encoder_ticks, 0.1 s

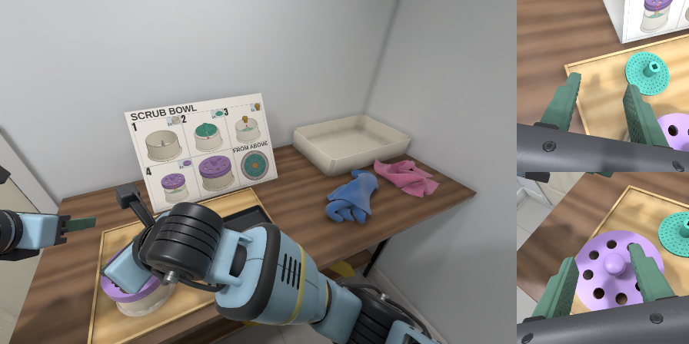R joints 76 -7 -58 104 -149 78 16, 448 212 953, 36 70 -61, 89 -46 0, 52. L joints 52 63 -15 129 -130 74 35, 529 340 954, 72 -11 -68, -15 -99 0, 44. Torso joints 386. Base. Camera 208 -6 1303, 80 -6 -60, -7 -100 0
2914,1966,1390,3231,352,2935,2231,52,2638,2765,1873,3514,564,2891,2441,44,386,0,0,2048

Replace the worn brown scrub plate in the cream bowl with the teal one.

2912,1966,1388,3224,352,2930,2228,52,2637,2765,1873,3514,564,2890,2441,44,386,0,0,2048
